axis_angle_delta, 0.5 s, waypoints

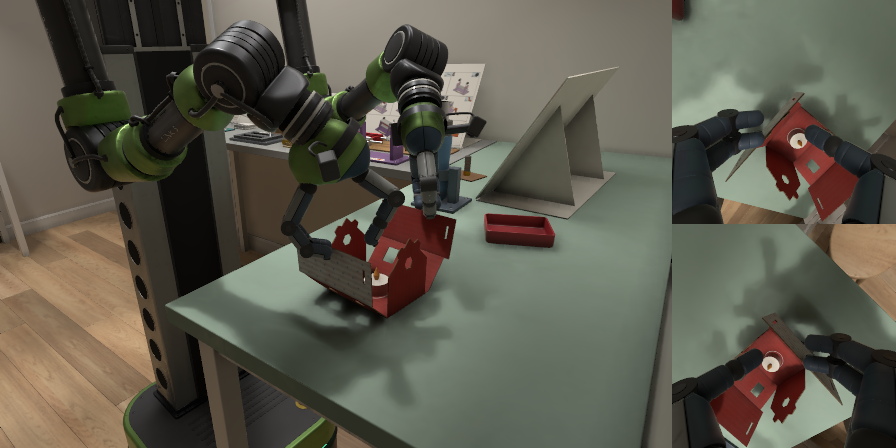R 549 -105 101, 20 5 -98, -62 -77 -17, 39, tips 0 -29 130, 12 28 130, -12 26 130. L 554 59 101, 20 -6 -98, 57 -81 17, 39, tips 0 29 130, 12 -28 131, -12 -26 130. Base. Camera 867 -448 322, -65 66 -37, 72 69 -3

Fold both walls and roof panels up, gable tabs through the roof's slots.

right position: 0.0 1.2 0.5; rotation: 0.91 0.38 -0.13 0.1; gripper: 4.0; thumb: 0.0 0.0 0.0; index: 0.0 0.0 0.0; middle: 0.0 0.2 0.0
left position: -0.1 -1.2 0.5; rotation: -0.96 0.20 -0.18 0.1; gripper: 4.0; thumb: 0.0 0.0 0.0; index: 0.0 -0.1 0.1; middle: 0.0 -0.2 0.1
base: 0.0 0.0 0.0
